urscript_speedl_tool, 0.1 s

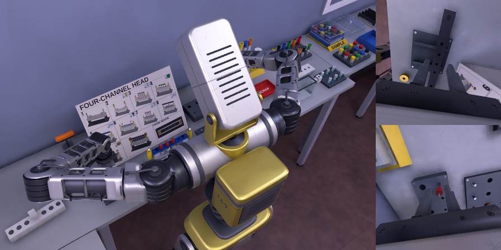R 182 1136 1163, 0 100 0, 56 0 -83, 27. L -268 1148 715, 0 100 0, -56 0 83, 38. Base. Camera 1216, 2 76 65, 100 -3 0

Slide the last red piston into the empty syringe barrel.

speedl(in_tool([-0.009, -0.003, -0.002, 0.00, 0.00, 0.00]), a=5) # right
rq_move(192) # right
speedl(in_tool([0.000, 0.000, 0.000, 0.00, 0.00, 0.00]), a=5) # left
rq_move(167) # left
set_base([0.000, 0.000, 0.00])
